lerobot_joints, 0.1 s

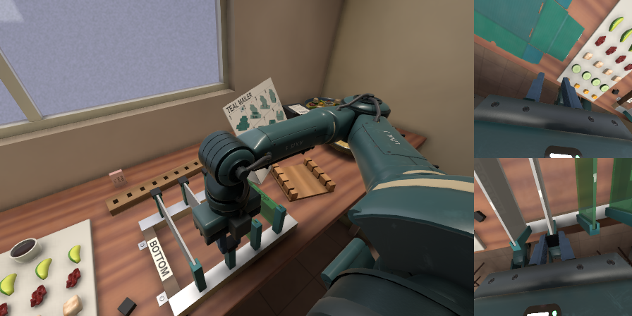R joints 88 54 -86 141 -89 92 88, 284 -171 123, 0 0 -100, -1 -100 0, 23. L joints 103 87 -84 115 -81 107 -134, 342 417 218, 0 0 -100, 30 -95 0, 35. Torso joints 398. Base. Camera 100 -52 491, 65 -48 -59, -60 -80 0
{"right_j1.pos": 87.7, "right_j2.pos": 54.3, "right_j3.pos": -85.7, "right_j4.pos": 141.2, "right_j5.pos": -89.0, "right_j6.pos": 92.5, "right_j7.pos": 87.5, "right_grip.pos": 21, "left_j1.pos": 103.4, "left_j2.pos": 87.3, "left_j3.pos": -84.0, "left_j4.pos": 114.9, "left_j5.pos": -81.1, "left_j6.pos": 107.4, "left_j7.pos": -133.6, "left_grip.pos": 31, "t1.pos": 398.3, "forward.pos": 0.0, "left.pos": 0.0, "turn_left.pos": 0.0}

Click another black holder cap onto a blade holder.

{"right_j1.pos": 87.8, "right_j2.pos": 54.3, "right_j3.pos": -85.5, "right_j4.pos": 141.1, "right_j5.pos": -88.8, "right_j6.pos": 92.6, "right_j7.pos": 87.5, "right_grip.pos": 0, "left_j1.pos": 103.4, "left_j2.pos": 87.4, "left_j3.pos": -84.0, "left_j4.pos": 114.9, "left_j5.pos": -81.1, "left_j6.pos": 107.4, "left_j7.pos": -133.7, "left_grip.pos": 31, "t1.pos": 398.5, "forward.pos": 0.1, "left.pos": 0.2, "turn_left.pos": 0.0}
